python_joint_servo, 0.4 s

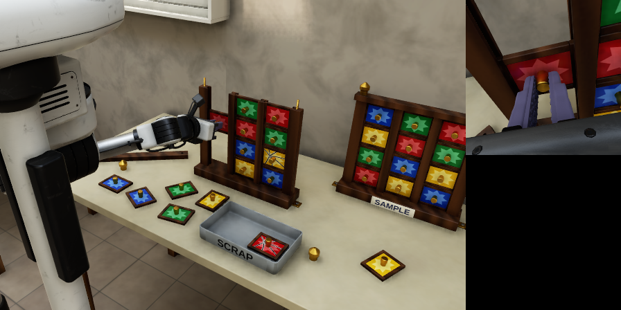R joints -83 60 98 130 -4 -54 120, 797 72 193, 96 0 -27, 0 -100 0, 14. Torso joints 650. Base. Camera -96 -553 697, 74 46 -49, 54 -84 2
arm.servo_j([-1.446, 1.047, 1.702, 2.267, -0.064, -0.942, 2.102])
arm.gripper.move(0.014)
torso.move(0.650)
base.move(0.000, 0.000, 0.000)

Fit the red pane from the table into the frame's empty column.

arm.servo_j([-1.532, 0.903, 1.886, 2.141, 0.157, -0.784, 2.077])
arm.gripper.move(0.000)
